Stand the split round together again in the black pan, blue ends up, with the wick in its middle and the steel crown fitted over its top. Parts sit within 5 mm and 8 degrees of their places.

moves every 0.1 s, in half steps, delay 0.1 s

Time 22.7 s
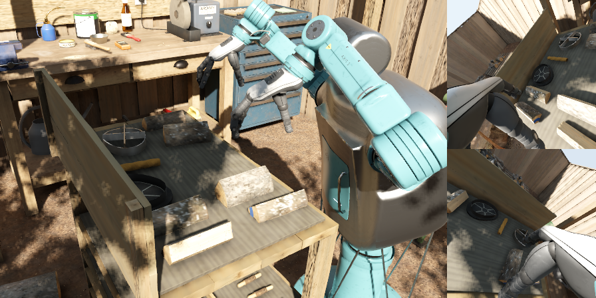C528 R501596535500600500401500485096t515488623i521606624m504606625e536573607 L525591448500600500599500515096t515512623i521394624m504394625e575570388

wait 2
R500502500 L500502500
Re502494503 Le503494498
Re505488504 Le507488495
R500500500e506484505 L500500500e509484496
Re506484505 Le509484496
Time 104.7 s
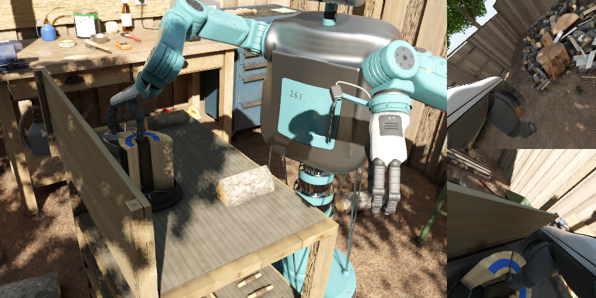C528 R444608476497600502410496543060t515509624i521585625m504585625e476550535 L568594391505600492516507599047t516485625i521422626m504422626e637572435

R529458504501462502500
R542470505501460502500
R552482505501460502500
R555490505501460502500
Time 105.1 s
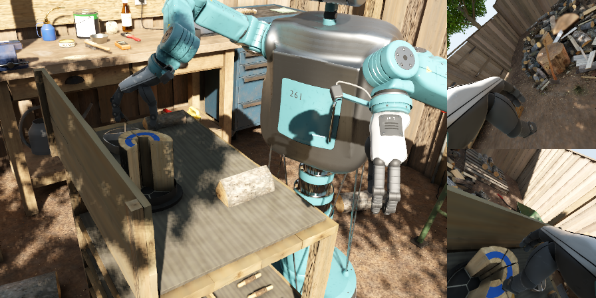C528 R451600477495600502402494518074t515502625i521592625m504592625e475541543 L568594391505600492516507599047t516485625i521422626m504422626e637572435

R557494504500460500500
R558494506500460500500
R558494506500460500500e496480529
R555496505498460501500
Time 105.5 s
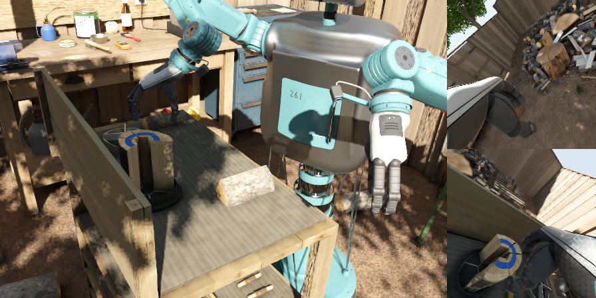C528 R463598478493600500401493489075t515502624i521592625m504592625e473537549 L568594391505600492516507599047t516485625i521422626m504422626e637572435

R555496505498462501500
R555494505500462500500
R556496507501460502500
R555496505498460501500
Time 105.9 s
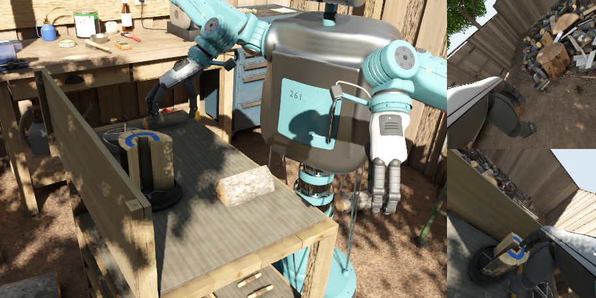C528 R474597479492600498408492462075t515502624i521592625m504592625e472534555 L568594391505600492516507599047t516485625i521422626m504422626e637572435

R555496505498460501500e497492519
R555494505500460500500e498490518
R558494506500460500500
R558496506498460501500
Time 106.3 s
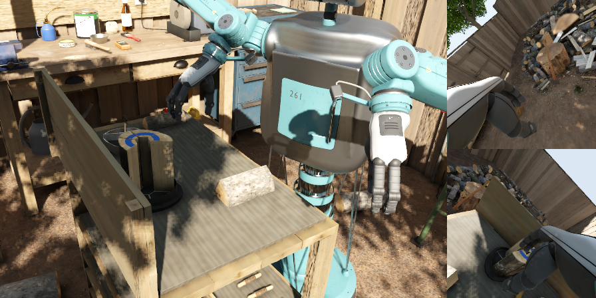C528 R486596480492600495423491437075t515502624i521592625m504592625e472533559 L568594391505600492516507599047t516485625i521422626m504422626e637572435

R555496505498460501500
R555496505498460501500
R555496505500460500500
R555500505499460498500e497502510
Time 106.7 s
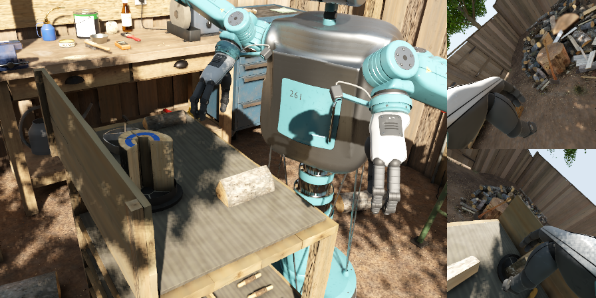C528 R498595481493599491444489418075t515502624i521592625m504592625e470533561 L568594391505600492516507599047t516485625i521422626m504422626e637572435

R555504505499462498500
R553510507497460500500
R552516505498460501500
R549522504498460501500
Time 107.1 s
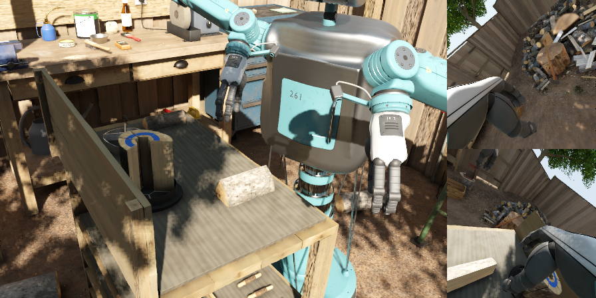C528 R511597482496599488473488404075t515502624i521592625m504592625e469535562 L568594391505600492516507599047t516485625i521422626m504422626e637572435

R547530504499460498500
R542534505499460498500e488524494
R539540504499460498500e489526491
R537542504497460500500e489526491
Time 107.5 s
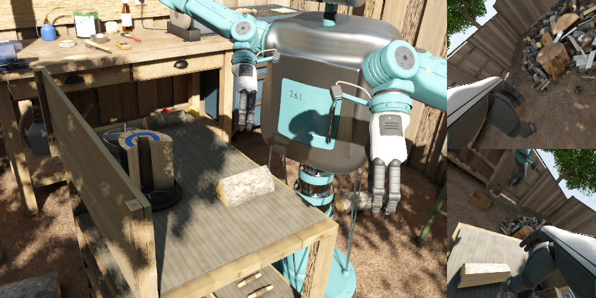C528 R519603483499599487498487401075t515502624i521592625m504592625e467538561 L568594391505600492516507599047t516485625i521422626m504422626e637572435

R534544503497460500500
R532546504499460498500
R527550503499460498500
R523550501499460498500
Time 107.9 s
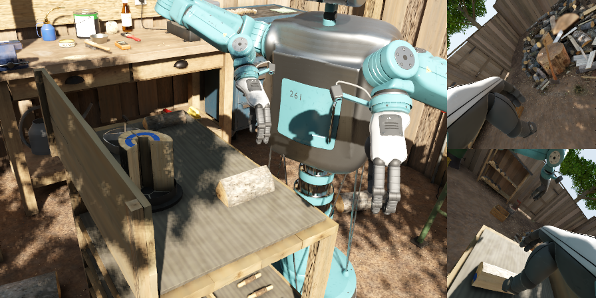C528 R526612483503599486527486405075t515502624i521592625m504592625e465544559 L568594391505600492516507599047t516485625i521422626m504422626e637572435

R516552501499462498500
R513554501499464498500
R506556501499474498500
R503554500499486498500
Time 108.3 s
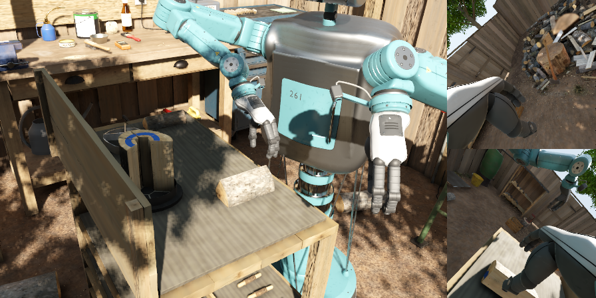C528 R530623483508599486551484415075t515502624i521592625m504592625e464550556 L568594391505600492516507599047t516485625i521422626m504422626e637572435

R501534502
hold
R500500500
hold
hold
